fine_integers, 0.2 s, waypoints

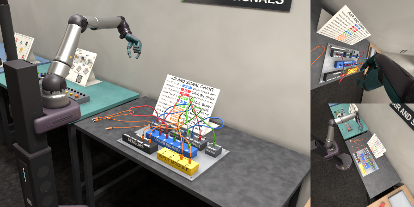R 601 -6 1246, -55 -40 -74, 72 -67 -18, 13, tips 15 27 125, 15 67 125, 7 44 74, -10 40 66, -22 39 59. Base. Camera -660 -1316 1726, 68 61 -40, 67 -74 2
60109,-586,124643,25365,12101,-10800,1338,1484,2693,12476,1546,6677,12550,661,4384,7442,-971,4025,6579,-2172,3901,5939,0,0,0

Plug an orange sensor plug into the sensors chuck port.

58779,-485,121932,27069,10500,-12244,1325,1500,2693,12481,1607,6679,12539,658,4384,7451,-986,4015,6537,-2155,3894,5939,5,-11,0
